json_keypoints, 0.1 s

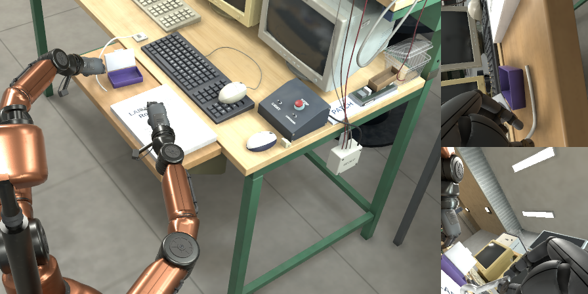R 540 422 85, 31 80 -51, 18 48 86, 0, tips 13 31 104, 14 47 105, 6 37 53, -8 36 47. L 522 718 23, 36 58 -73, -89 45 -8, 7, tips 13 -25 104, 13 -53 105, 5 -37 63, -8 -34 55. Camera -230 -808 1399, 46 54 -71, 80 -59 8
{"right": {"points": [503.1, 326.3, 146.2, 538.4, 417.6, 76.0, 542.0, 427.2, 93.2], "thumb": [12.7, 31.3, 103.8], "index": [13.5, 47.2, 104.8], "middle": [5.5, 37.4, 53.2], "ring": [-8.5, 36.3, 46.9]}, "left": {"points": [479.0, 649.3, 111.0, 510.2, 724.6, 21.9, 534.4, 712.2, 24.0], "thumb": [12.7, -25.2, 104.0], "index": [13.1, -53.4, 105.3], "middle": [5.5, -36.8, 62.6], "ring": [-8.3, -34.0, 55.2]}}

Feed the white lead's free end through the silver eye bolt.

{"right": {"points": [503.0, 326.1, 146.3, 538.4, 417.5, 76.2, 542.0, 427.1, 93.4], "thumb": [13.4, 37.5, 101.8], "index": [14.8, 39.5, 102.0], "ring": [-8.5, 36.3, 46.8]}, "left": {"points": [474.6, 649.9, 106.7, 510.9, 727.0, 21.1, 534.4, 713.4, 23.2], "thumb": [12.8, -24.9, 104.0], "index": [13.1, -54.1, 105.1], "middle": [5.5, -37.0, 61.9], "ring": [-8.3, -33.9, 54.5]}}
